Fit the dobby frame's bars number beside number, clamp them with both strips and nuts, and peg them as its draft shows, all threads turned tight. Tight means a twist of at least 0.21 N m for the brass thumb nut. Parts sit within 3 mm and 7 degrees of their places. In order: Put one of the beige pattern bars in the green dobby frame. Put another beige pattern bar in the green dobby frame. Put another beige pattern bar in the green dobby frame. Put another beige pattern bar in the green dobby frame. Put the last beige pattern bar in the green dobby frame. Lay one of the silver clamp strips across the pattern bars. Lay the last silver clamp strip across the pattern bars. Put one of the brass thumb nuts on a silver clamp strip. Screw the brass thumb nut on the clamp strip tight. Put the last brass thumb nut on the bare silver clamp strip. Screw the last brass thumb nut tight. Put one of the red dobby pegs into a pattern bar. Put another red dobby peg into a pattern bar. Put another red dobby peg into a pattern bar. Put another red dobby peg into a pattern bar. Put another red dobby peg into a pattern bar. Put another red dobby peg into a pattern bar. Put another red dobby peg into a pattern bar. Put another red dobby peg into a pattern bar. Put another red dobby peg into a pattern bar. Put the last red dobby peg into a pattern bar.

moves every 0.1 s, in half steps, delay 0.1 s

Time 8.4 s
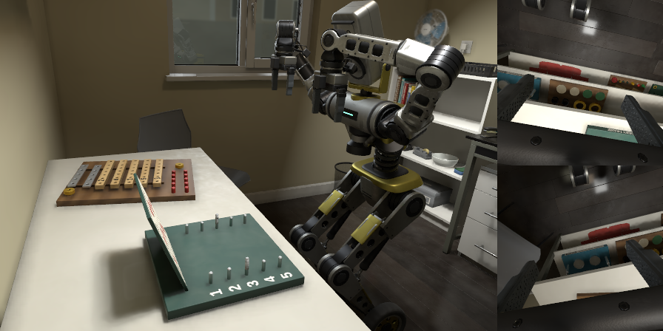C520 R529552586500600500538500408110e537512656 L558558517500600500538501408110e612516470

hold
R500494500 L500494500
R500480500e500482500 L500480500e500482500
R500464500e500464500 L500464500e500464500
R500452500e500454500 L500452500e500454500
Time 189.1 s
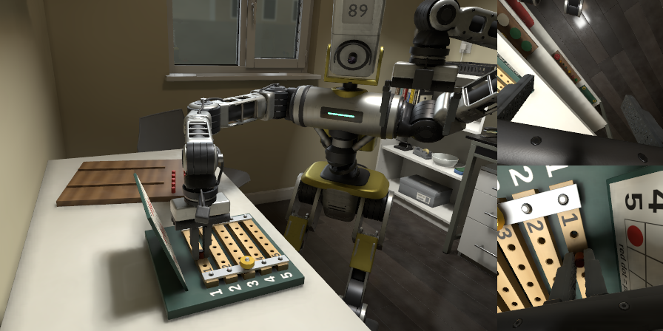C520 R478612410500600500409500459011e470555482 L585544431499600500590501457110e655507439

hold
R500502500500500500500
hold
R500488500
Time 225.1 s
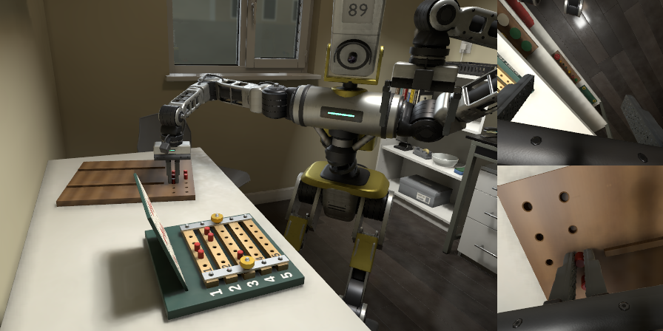C520 R441617515500600500402500480011e463549583 L585544431499600500590501457110e655506439

R500466500
R503440495
R509416486
R521422461500498500500
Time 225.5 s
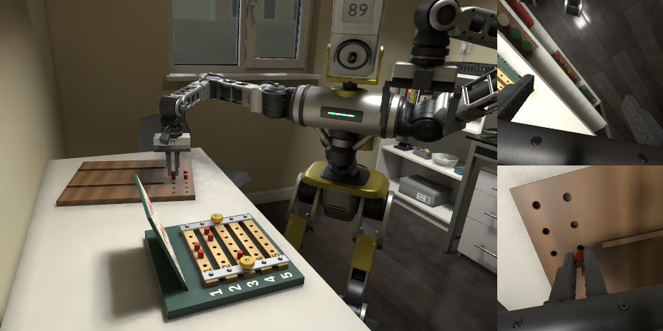C520 R441607514500600500402500480011e463549583 L585544431499600500590501457110e655506439

R537450434502496500500
R548478412502494498500
R551494405500494498500
R554500403498494500500
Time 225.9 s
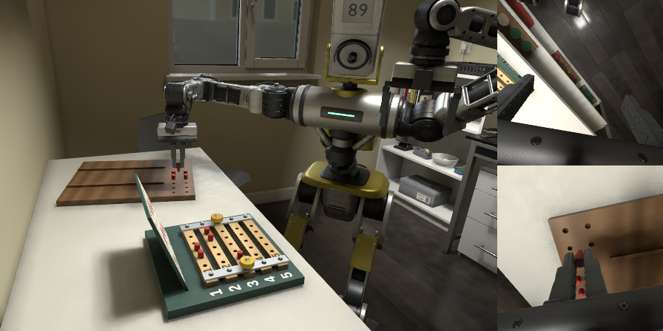C520 R451598497500600501403500476011e454550569 L585544431499600500590500457110e655506439

R554502403498494500500
R553502405500494500500
R553502405500494500500e478500395 Le500502500
R553500405498494500500
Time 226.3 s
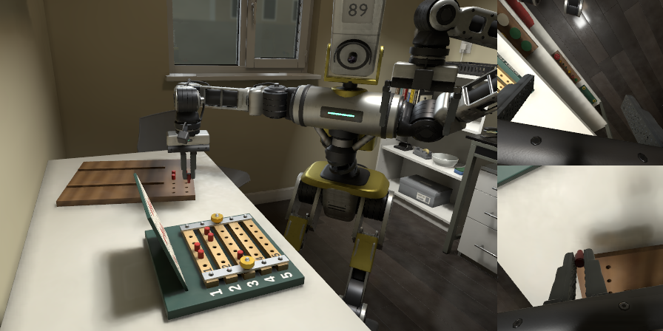C520 R461598480500600501404500473011e448552552 L585544431499600500590500457110e655506439

R551500405498494500500
R551502405500494500500
R553502405500494500500
R553500405498494500500
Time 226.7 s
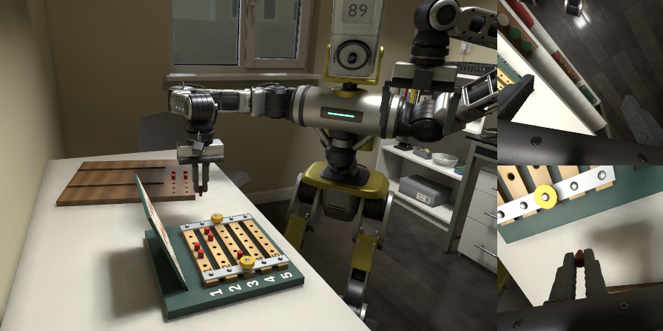C520 R472598459500600501405500469011e447552529 L585544431499600500590500457110e655507439

R553500405498494500500
R553500405498494500500
R553502405500494502500
R551502405500494502500
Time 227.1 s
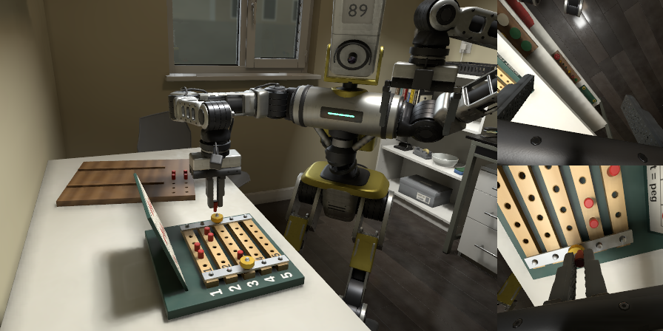C520 R485598437500600501407500464011e455552501 L585544431499600500590500457110e655507439

R551500405498492500500
R544500417498494500500
R534500438498496500500
R521500461
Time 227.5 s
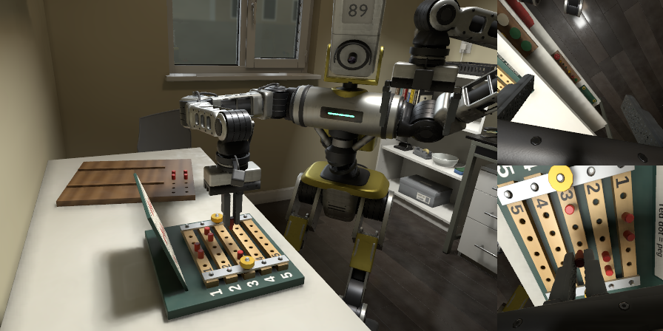C520 R494599421500600501408500460011e464552488 L585544431499600500590500457110e655507439

R508500483
hold
hold
R500522500
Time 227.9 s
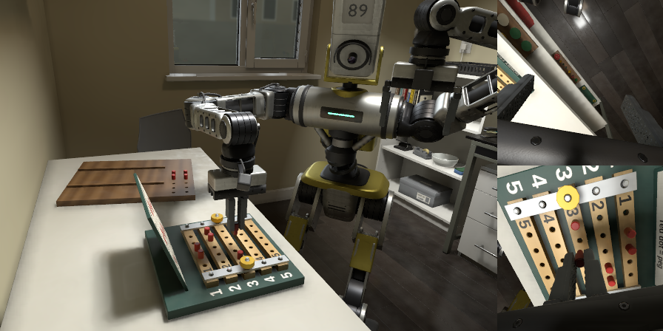C520 R496599417500600500408500460011e468552484 L585544431499600500590501457110e655507439

R500544500
R500552500
R500546500
R500538500
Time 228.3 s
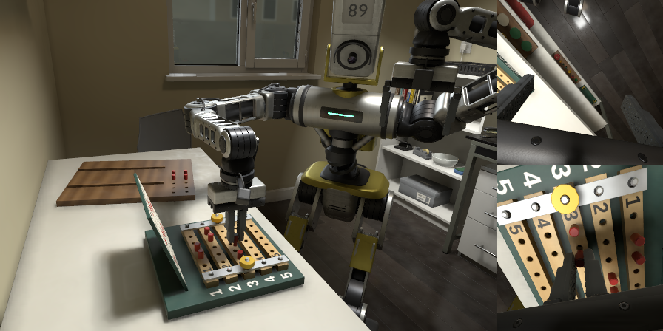C520 R496608417500600500408500460011e468556484 L585544431499600500590501457110e655507439

R500532500
R500518500
hold
hold
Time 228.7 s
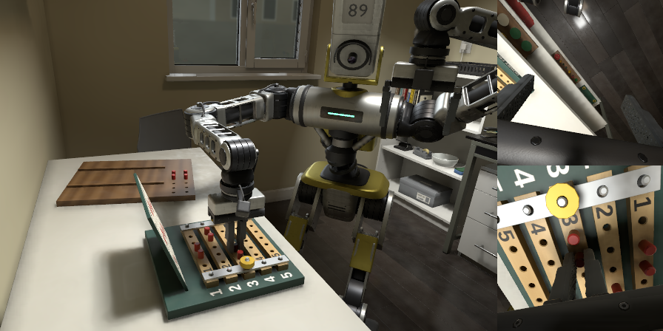C520 R496612417500600500408500460011e468558484 L585544431499600500590501457110e655507439

R500502500500500500511
hold
hold
hold
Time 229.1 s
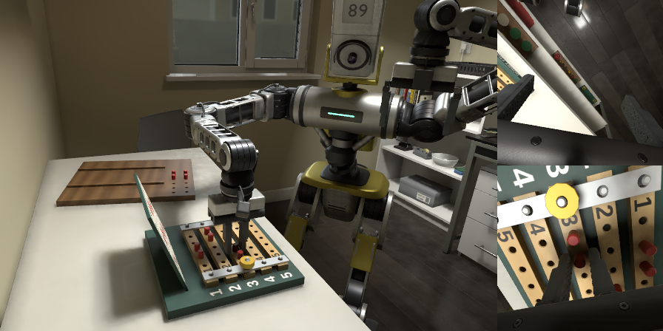C520 R496612417500600500408500460022e468558484 L585544431499600500590501457110e655507439

R500486500
R500464500
R492446517
R480438547500502500500
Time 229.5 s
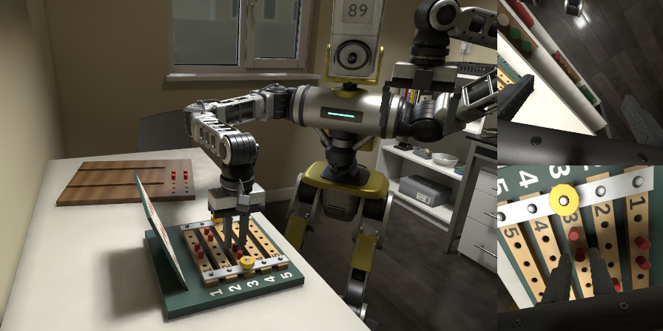C520 R495606418500600500408500460022e467555485 L585544431499600500590501457110e655507439

R468446575500504500500
R462458590500506500500e443480576
R459470597502506500500e447484585
R456474601502506500500e452488592
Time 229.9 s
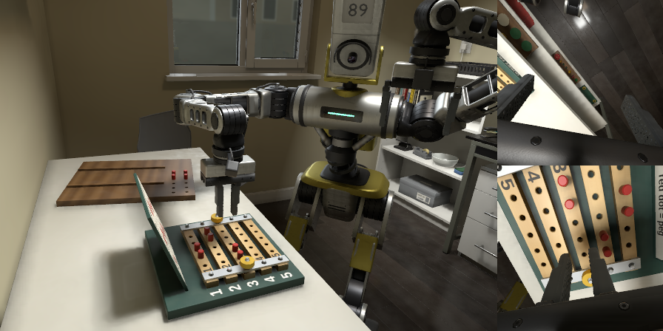C520 R488596436500600499407500463022e456551500 L585544431499600500590501457110e655506439

R455476603502506500500e456494599
R455480603500506500500e466494601
R457486603502506498500
R457492603502506498500
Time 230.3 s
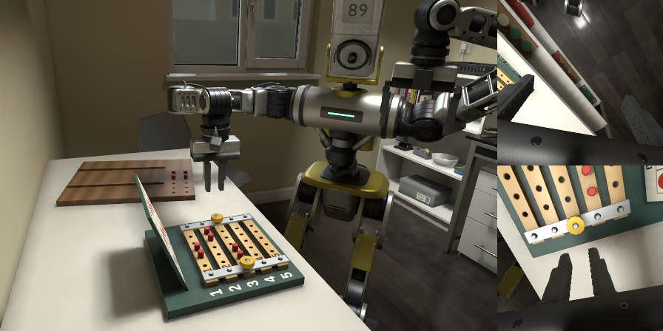C520 R479593455499600499406499467022e449550516 L585544431499600500590501457110e655507439

R455498603
R455506603502506500500
R455512603502506500500
R455516603500506500500
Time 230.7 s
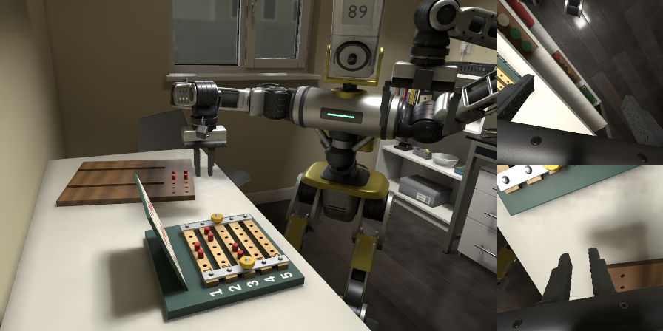C520 R469593479500600500404500471022e447551547 L585544431499600500590501457110e655507440

R458520601500506500500
R458524599502506500500
R458528599502506500500
R459532597
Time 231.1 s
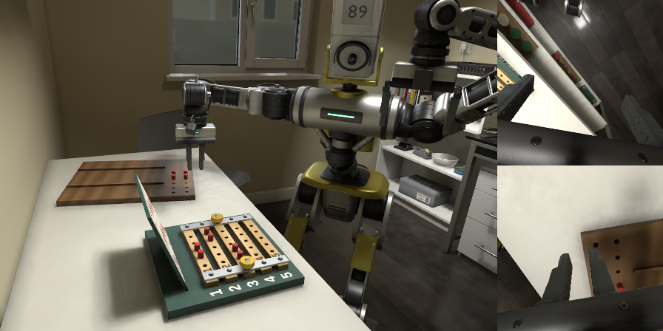C520 R460598501500600500403500475022e456551572 L585544431499600500590501457110e655507440

R459534597500504500500
R459536597500506500500
R463532584502506500500
R472524565502504500500e543500540
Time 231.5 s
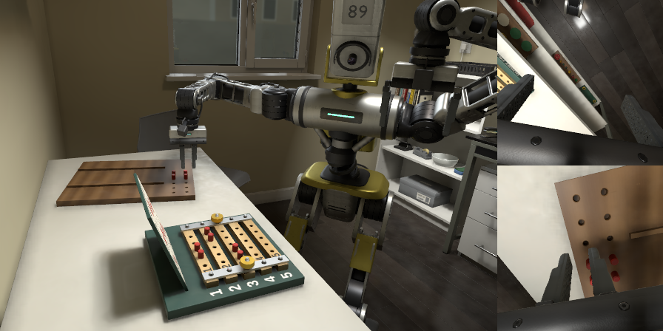C520 R451605520500600500402500479022e470549590 L585544431499600500590501457110e655507440

R481514539
R492506517500502500500
hold
R500500500
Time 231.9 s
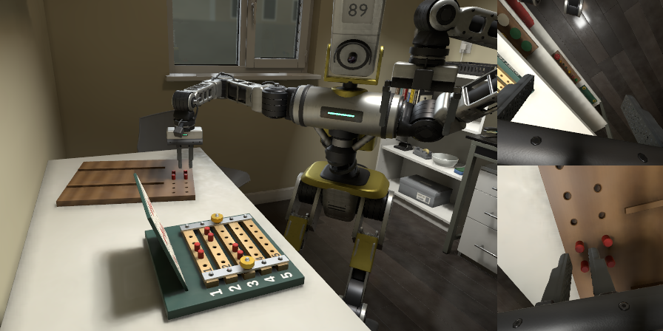C520 R449607526500600500402500480022e473549594 L585544431499600500590501457110e655506439

hold
R500510500
R500530500
R500544500
R500544500
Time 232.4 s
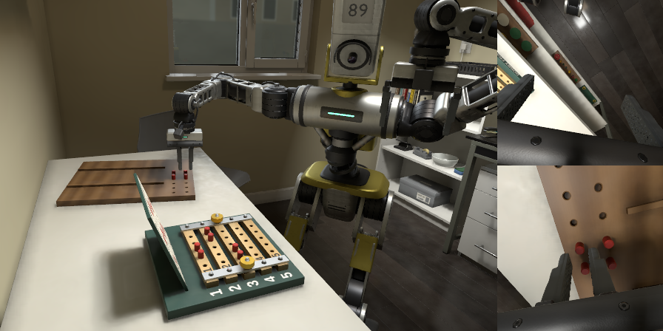C520 R449611526500600500402500480022e473549593 L585544431499600500590501457110e655506439

R502530500
R500514500
hold
hold
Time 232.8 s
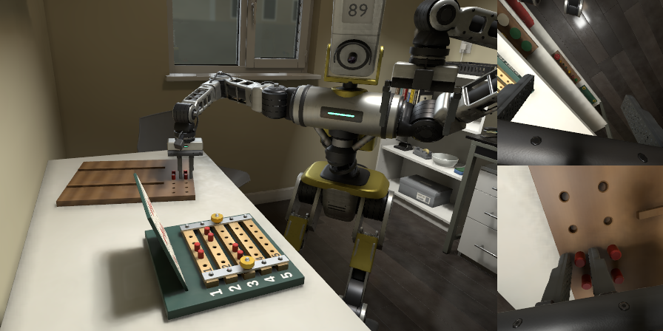C520 R449617526500600500402500480022e472549593 L585544431499600500590501457110e655506439

hold
R500500500500500500478
hold
hold
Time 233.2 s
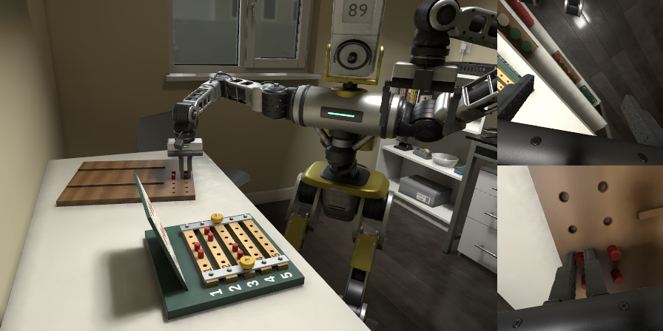C520 R449617526500600500402500480011e472549593 L585544431499600500590501457110e655506439

hold
R500488500
R500466500
R503440495e502508500
R508418483500498500500
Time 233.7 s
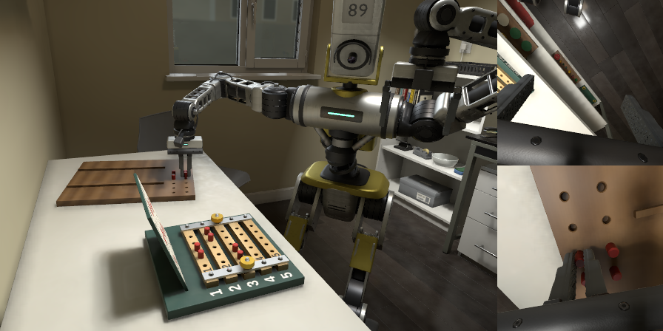C520 R449612526500600500402500480011e473549593 L585544431499600500590501457110e655507439

R521422461
R535448434500496500500
R545478414500494500500
R551494407500494500500
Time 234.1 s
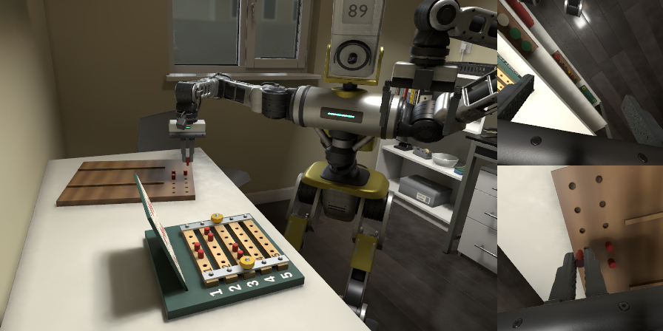C520 R454598515499600500403499478011e464550584 L585544431499600500590501457110e655507439

R551500405500494498500
R552502403498494498500
R552502403498494500500
R551500405498494500500
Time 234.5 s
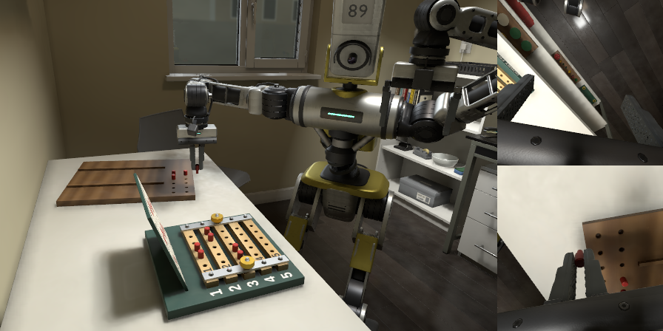C520 R465598495500600500404500473011e451551562 L585544431499600500590500457110e655507439

R549500404500494500500e468502383 Le500500498
R549502404500494500500
R551502405498494502500
R551502407498494500500
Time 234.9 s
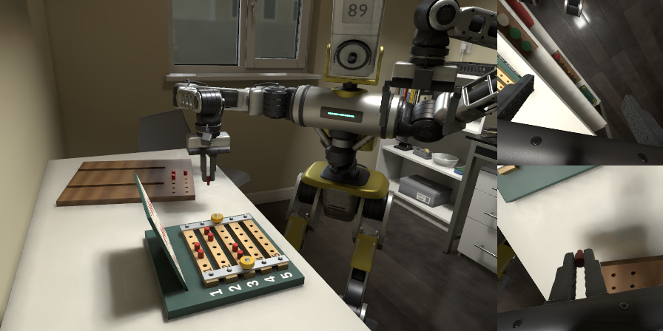C520 R475598477500600501405500470011e447552543 L585544431499600500590500457110e655507439

R551500405498494500500
R551500405500494500500
R551502405500494500500
R551500405498494500500
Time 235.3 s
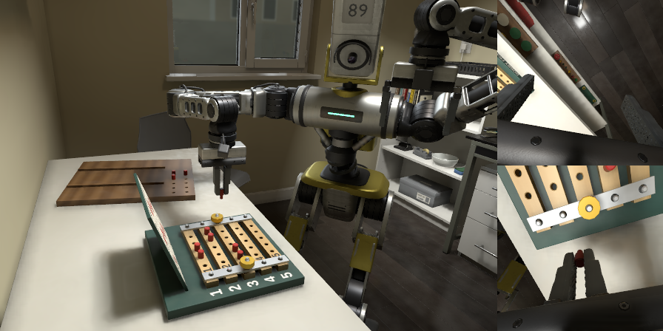C520 R487599455500600501406500465011e450553512 L585544431499600500590500457110e655507439

R549500404498494500500
R549500406498494500500e548492408
R544502417498494500500
R534500438498494500500
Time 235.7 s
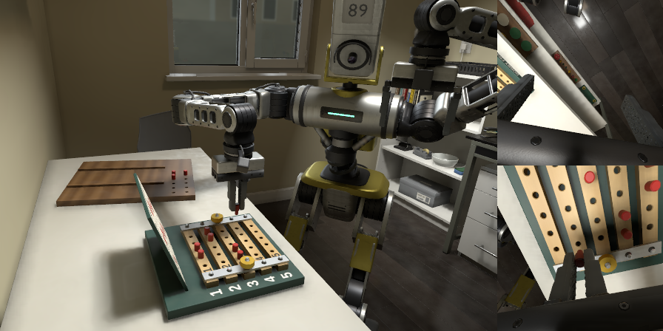C520 R498599435500600501408500461011e460552493 L585544431499600500590500457110e655507439

R519500461
R508500483
hold
hold
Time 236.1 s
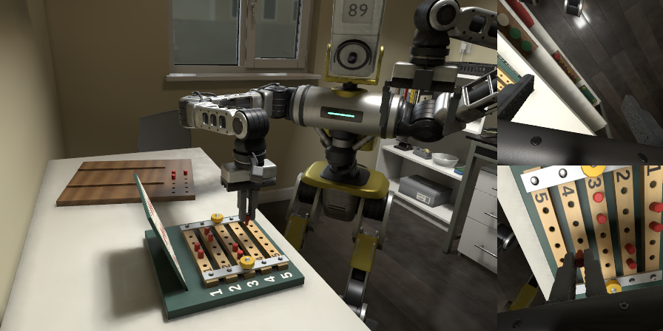C520 R502599428500600500409500459011e464552489 L585544431499600500590500457110e655507439

hold
R498522500
R498544500
R500552502
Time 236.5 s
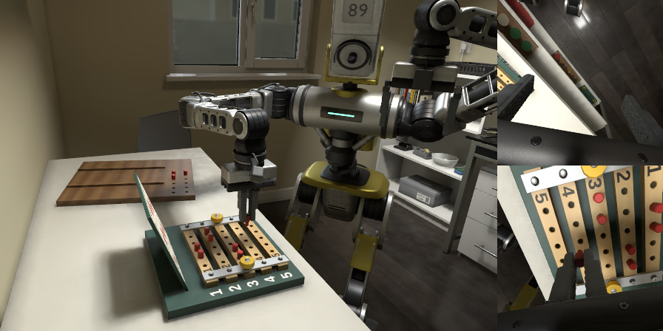C520 R501602428500600500409500459011e463554489 L585544431499600500590501457110e655507439

R500546502
R500538500
R500530500
R500518500
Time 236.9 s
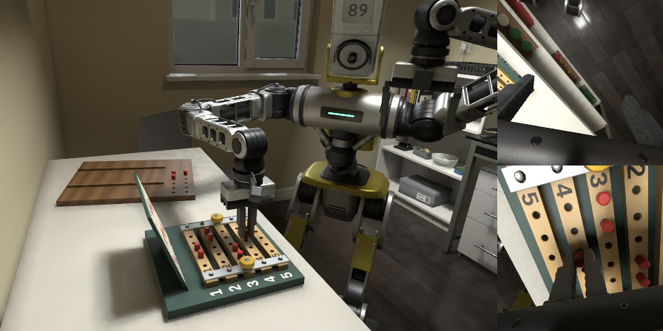C520 R501611428500600500409500459011e463558489 L585544431499600500590501457110e655507439

hold
hold
R500502500500500500511
hold
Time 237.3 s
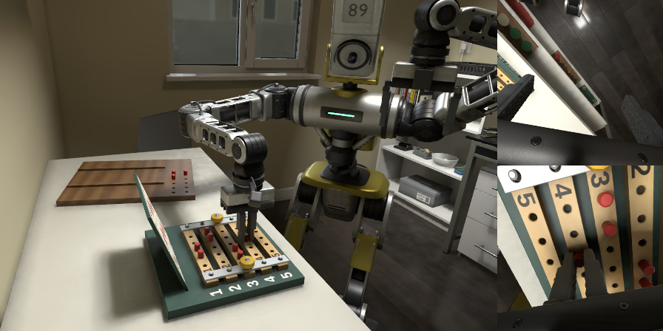C520 R501612428500600500409500459014e463559489 L585544431499600500590501457110e655507439

hold
hold
R500488500
R500466500
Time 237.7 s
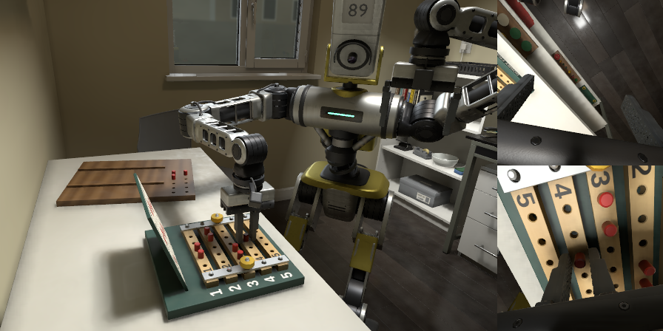C520 R501612428500600500409500459022e463559489 L585544431499600500590501457110e655507439

R491446514
R476438538500502500500
R458444563500504500500
R448458579500506500500
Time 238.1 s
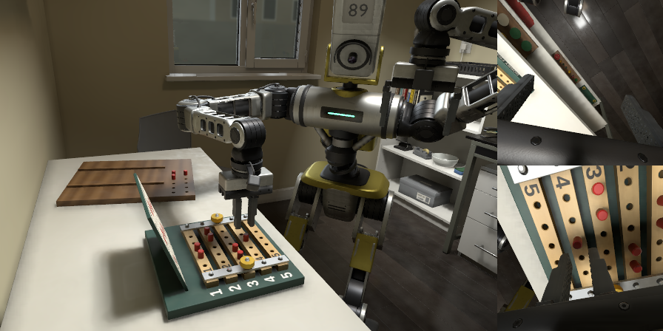C520 R498601433500600499408500460022e458553496 L585544431499600500590501457110e655507439

R445470586502506500500
R444474590502506500500
R442476590502506500500
R442478590500506500500
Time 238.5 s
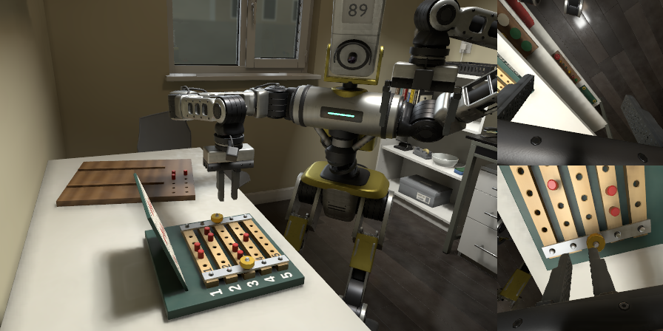C520 R486594451500600499407500464022e449551516 L585544431499600500590501457110e655507439

R442486590500506500500
R441492592502506500500
R441500592502506500500
R442504590502506500500
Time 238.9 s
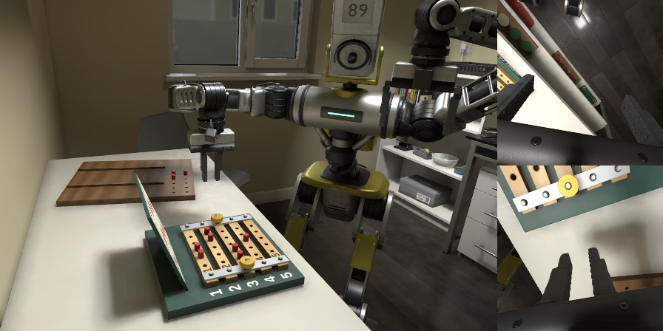C520 R475592468500600499405499468022e447551533 L585544431499600500590501457110e655507439

R442510590502506500500
R442516590502506500500
R442522590500506500500
R442526590500506500500
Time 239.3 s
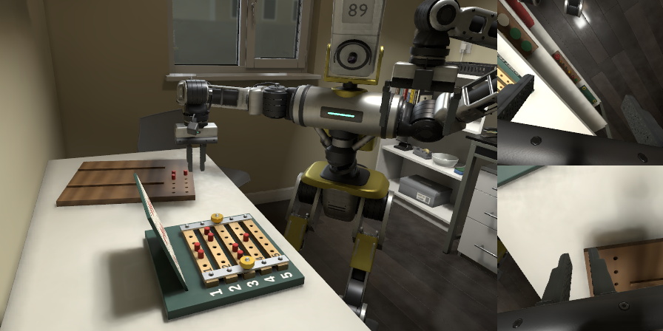C520 R461594490500600500404500473022e452551563 L585544431499600500590501457110e655507439

R442528588e544496591
R445532586502504500500e546500581
R445534584500506500500
R445534584500506500500
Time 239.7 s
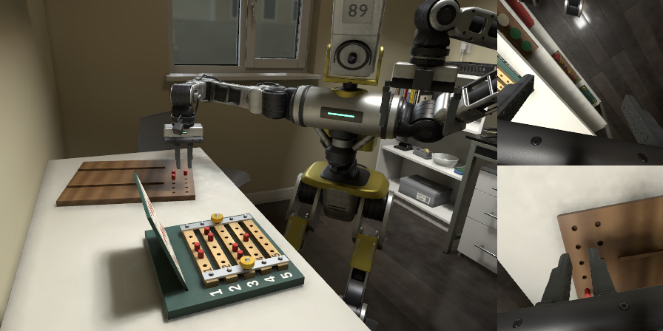C520 R449601508500600500403500476022e462550582 L585544431499600500590501457110e655507439

R451530575500506500500
R463524558
R478516536502502500500
R490506516
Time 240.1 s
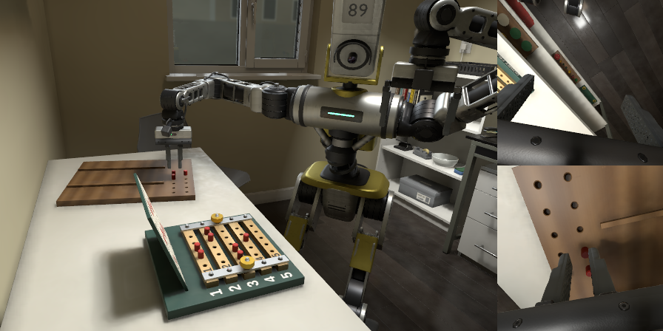C520 R440607523500600500402500479022e469549589 L585544431499600500590501457110e655507439

hold
hold
hold
R500520498
R500540498
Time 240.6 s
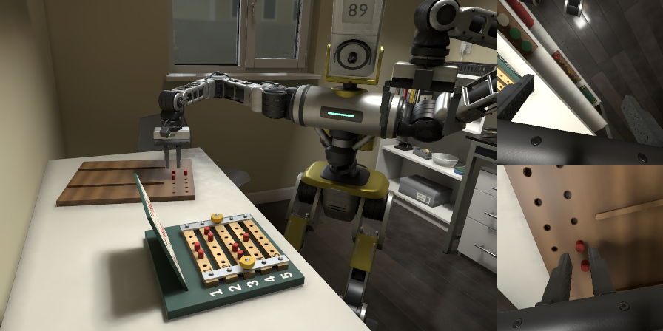C520 R439607524500600500402500480022e469548589 L585544431499600500590501457110e655507439

R500546500
R500540500e497504497
R500524500e500510502
Re500504500
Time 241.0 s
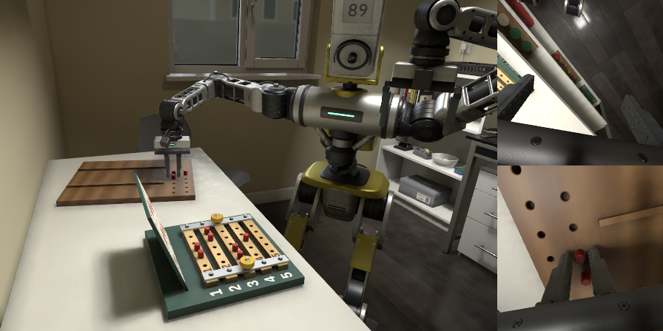C520 R439616524500600500402500480022e468549589 L585544431499600500590501457110e655507439

hold
hold
R500500500498500500478
hold
